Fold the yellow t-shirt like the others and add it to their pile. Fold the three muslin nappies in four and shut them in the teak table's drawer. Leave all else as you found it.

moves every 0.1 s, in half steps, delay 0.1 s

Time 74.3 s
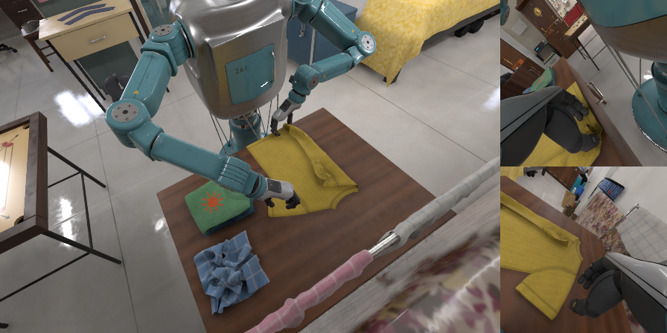C554 R504659325500600500600500503032t515524624i521570626m504570626e417593350 L512675416504600502584496554040t515480624i521426625m504426625e589629470

L497472486498496503500i500499500
L497470486498496503500i500501500m500501500
L497470486498496503500i500499500
L497474486t500496500i500503500m500501500
L497480491499498502500t500499500i500501500
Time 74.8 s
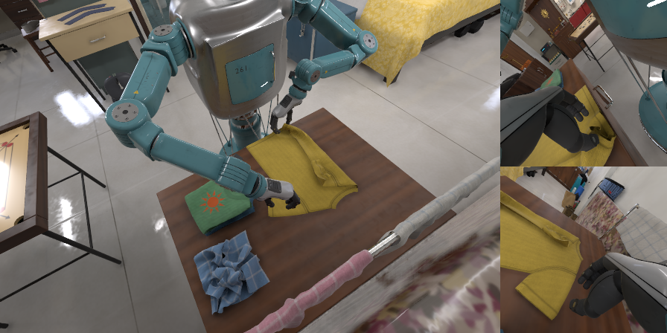C554 R504659325500600500600500503032t515524624i521570626m504570626e417593350 L512667413501600500582499557038t515480624i521427625m504427625e590628467

L499490494499498502500t500495500i500503500m500502500
Lt500501500i500499500m501500500
L500500500i500499500m500499500
Li500499500m500499500
hold
hold
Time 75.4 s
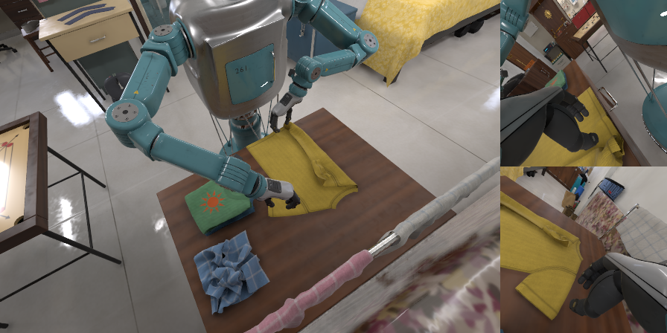C554 R504659325500600500600500503032t515524624i521570626m504570626e417593350 L511665411500600500582500558036t515478624i521428625m504427625e589627466

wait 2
R499504502 L489500495500502500500t500498500i500501500m500501500e497496486
R498508503t500501500i500499500 L476500489t500493499i500504499m500502499
R498512503500502500500 L468500483500502500500t500499500i500500501m500501500
R497514505i500498500m500499500 L464502482500504500500t500496500i500503500m500502500
R497516505i500499500 L460500480500504500500t500500501i500501500
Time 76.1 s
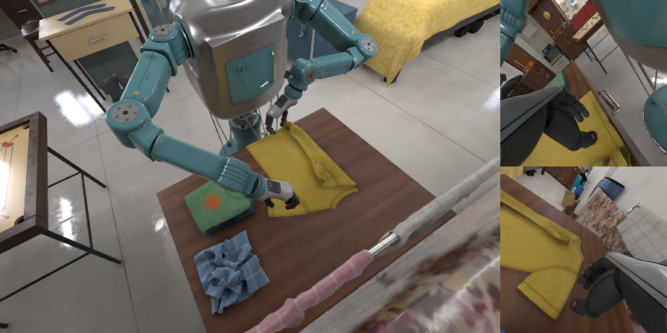C554 R504661325500600500600500502031t515524624i521570626m504570626e417593350 L506665409500600500583500556031t515475624i521429626m504429625e587628461

R494518505i500499500 L459500479t500499500i500502500m500501500
R494518505t500501500m500499500 L457502478500502500500t500494499i500505500m500502500
R494518505i500499500m500499500 L454504478500504500500t500498500i500504500m500504500
R494520505500502500500t501504499i500497499m500498499 L454504478t500497500i500501500m500501500
R494520505t500502500i500499500m500499500 L457504478t499501500i500501500m500501500
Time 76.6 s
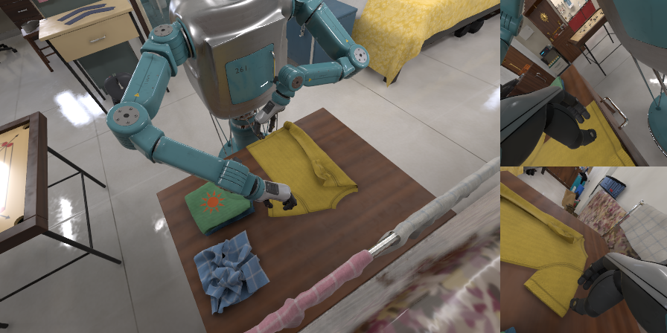C554 R502666327500600500600500502028t515525624i521568626m504568626e416595350 L495665404500600500584500554022t516471624i521435625m504433625e578631451

R497518505t500503500i500497500m500498500 L460508480t500499500i500502500
R497518505t500500501i501500500m500499500 L462512481t500494499i500505499m500503500
R495516504 L468518483t500501500i500501500m499500500
R495514504i500501500e500498500 L471522485i500498500m500501500
R497512505 L476524489m500501500
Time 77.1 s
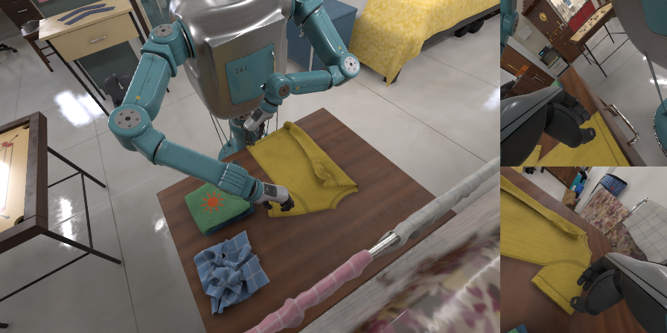C554 R501671328500600500600500501024t515527625i522566625m504566625e415598351 L485669399500600500584500554019t515469624i521437625m504434625e569634444

R498510503 L480520491
L489512495
R500502500500502500500 L497504498
R500500500
hold
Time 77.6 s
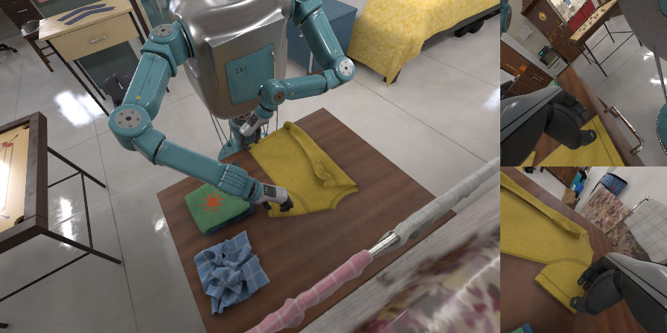C554 R501672329500600500600500500025t515527625i521567625m504566625e415597351 L481672397500600500584500554022t515472624i521435625m504435625e565635443

hold
hold
R499504502 L500506500
R500510500 L500510500499500502500
R500516500501500498500 L502514501
R500516500 L502516501499500502500
